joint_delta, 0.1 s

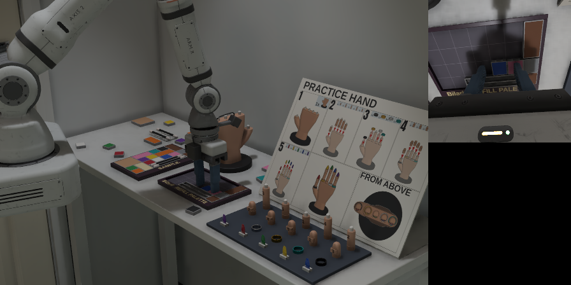R joints 4 43 124 0 13 -21, 482 -28 26, 1 0 -100, 29 -96 0, 49. Torso joints 522. Base. Camera -34 -1532 737, 31 88 -35, 94 -35 -4

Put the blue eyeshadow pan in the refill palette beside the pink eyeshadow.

R500500500500500500516 B500500500
